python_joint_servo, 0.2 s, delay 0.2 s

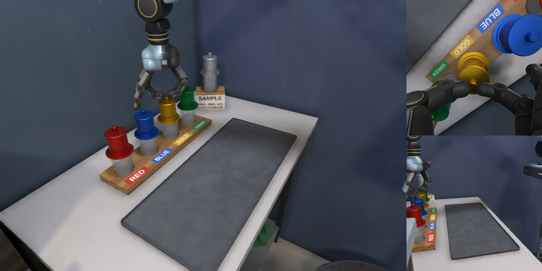R joints -3 49 17 79 -17 54 -28, 830 184 173, 0 -2 -100, 61 79 -1, 7, tips 0 -18 158, 30 95 176, 0 12 160, -30 97 176. Torso joints 610. Camera 217 680 530, 56 -62 -55, -75 -66 -2
arm.servo_j([-0.059, 0.854, 0.296, 1.384, -0.294, 0.949, -0.486])
arm.gripper.move(0.007)
arm.move_thumb(0.000, -0.018, 0.158)
arm.move_index(0.030, 0.095, 0.176)
arm.move_middle(0.000, 0.012, 0.160)
arm.move_ring(-0.030, 0.097, 0.176)
torso.move(0.610)

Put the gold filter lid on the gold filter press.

arm.servo_j([-0.059, 0.853, 0.296, 1.383, -0.294, 0.951, -0.486])
arm.gripper.move(0.020)
arm.move_thumb(0.000, -0.025, 0.158)
arm.move_index(0.030, 0.105, 0.171)
arm.move_middle(0.000, 0.021, 0.160)
arm.move_ring(-0.030, 0.106, 0.171)
